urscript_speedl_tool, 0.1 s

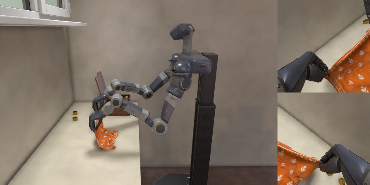R -301 582 1439, -14 99 -4, -99 -15 -6, 0, tips 15 37 125, 21 50 126, 4 50 127, -13 47 122, -27 48 110. L -271 596 1196, -14 99 4, 99 14 -1, 0, tips 16 -38 124, 22 -50 126, 5 -47 125, -13 -47 122, -27 -49 110. Base. Camera 1542, 0 29 96, 100 0 0

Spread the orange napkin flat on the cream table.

speedl(in_tool([0.007, 0.004, 0.009, 0.00, 0.00, 0.00]), a=5) # right
rq_move(255) # right
set_thumb([0.000, 0.000, 0.000]) # right
set_index([0.000, 0.000, 0.000]) # right
set_middle([0.000, 0.000, 0.000]) # right
set_ring([0.000, 0.000, 0.000]) # right
set_little([0.000, 0.000, 0.000]) # right
speedl(in_tool([0.000, 0.000, 0.000, 0.00, 0.00, 0.00]), a=5) # left
rq_move(255) # left
set_thumb([0.000, 0.000, 0.000]) # left
set_index([0.000, 0.000, 0.000]) # left
set_middle([0.000, 0.000, 0.000]) # left
set_ring([0.000, 0.000, 0.000]) # left
set_little([0.000, 0.000, 0.000]) # left
set_base([0.000, 0.000, 0.00])
